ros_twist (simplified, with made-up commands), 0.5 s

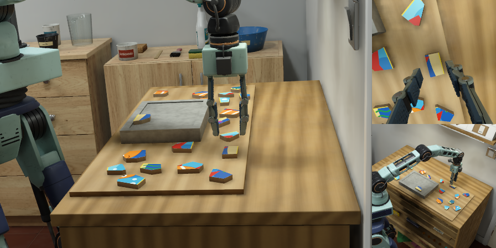R 692 134 82, 0 0 -100, 86 50 0, 48. Base. Camera 1460 -954 491, -61 74 -29, 78 62 -7

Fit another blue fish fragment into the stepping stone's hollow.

twist: {linear: {x: -0.001, y: -0.005, z: -0.043}, angular: {x: 0.00, y: 0.00, z: 0.00}}
gripper: {position: 0.048}
cmd_vel: {linear: {x: 0.000, y: 0.000}, angular: {z: 0.000}}
